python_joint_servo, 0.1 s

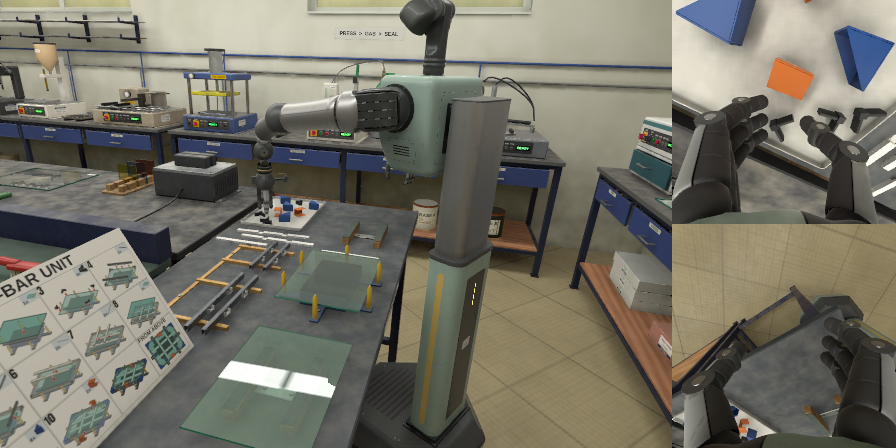R joints 107 72 -119 121 -77 -1 -44, 406 -375 987, -1 1 -100, -100 -2 1, 89, tips 0 -55 145, 23 53 147, 0 52 147, -23 52 147. L joints 82 12 -103 45 -72 5 91, 670 158 901, 2 -2 -100, -84 54 -3, 37, tips 0 28 145, 23 -26 146, 0 -26 147, -23 -26 146. Torso joints 828. Base. Camera -642 1137 1456, 64 -68 -36, -72 -69 3
right.servo_j([1.863, 1.262, -2.071, 2.114, -1.337, -0.026, -0.762])
right.gripper.move(0.089)
right.move_thumb(0.000, -0.055, 0.145)
right.move_index(0.023, 0.053, 0.147)
right.move_middle(0.000, 0.052, 0.147)
right.move_ring(-0.023, 0.052, 0.147)
left.servo_j([1.433, 0.217, -1.801, 0.784, -1.262, 0.094, 1.593])
left.gripper.move(0.037)
left.move_thumb(0.000, 0.028, 0.145)
left.move_index(0.023, -0.026, 0.146)
left.move_middle(0.000, -0.026, 0.147)
left.move_ring(-0.023, -0.026, 0.146)
torso.move(0.828)
base.move(0.000, 0.000, 0.000)

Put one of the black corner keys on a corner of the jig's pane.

right.gripper.move(0.090)
left.servo_j([1.429, 0.212, -1.806, 0.777, -1.253, 0.085, 1.592])
left.move_index(0.023, -0.026, 0.147)
left.move_ring(-0.023, -0.026, 0.147)
